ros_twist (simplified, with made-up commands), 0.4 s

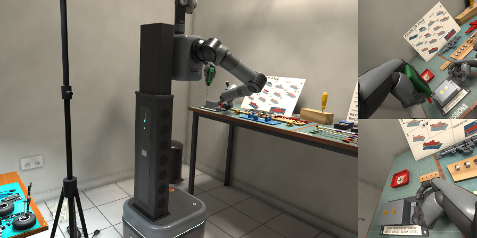R 526 37 842, -4 86 -51, 89 -19 -40, 6, tips 17 30 108, 25 63 109, 6 43 75, -13 40 67. L 507 153 1039, 1 -1 -100, -98 19 -1, 35, tips 18 -18 123, 26 -70 124, 6 -69 125, -16 -87 121. Base. Camera -992 -1177 1135, 66 72 -21, 75 -66 5

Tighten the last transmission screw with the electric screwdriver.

right_twist: {linear: {x: 0.000, y: -0.001, z: 0.000}, angular: {x: 0.00, y: 0.00, z: 0.00}}
right_gripper: {position: 0.006}
right_thumb: {thumb_x: 0.000, thumb_y: 0.000, thumb_z: 0.000}
right_index: {index_x: 0.000, index_y: 0.000, index_z: 0.000}
right_middle: {middle_x: 0.000, middle_y: 0.000, middle_z: 0.000}
right_ring: {ring_x: 0.000, ring_y: 0.000, ring_z: 0.000}
left_twist: {linear: {x: 0.050, y: -0.167, z: -0.014}, angular: {x: -0.08, y: -0.05, z: 0.00}}
left_gripper: {position: 0.020}
left_thumb: {thumb_x: 0.000, thumb_y: 0.000, thumb_z: 0.000}
left_index: {index_x: 0.000, index_y: 0.000, index_z: 0.000}
left_middle: {middle_x: 0.000, middle_y: 0.000, middle_z: 0.000}
left_ring: {ring_x: 0.000, ring_y: 0.000, ring_z: 0.000}
cmd_vel: {linear: {x: 0.000, y: 0.000}, angular: {z: 0.000}}
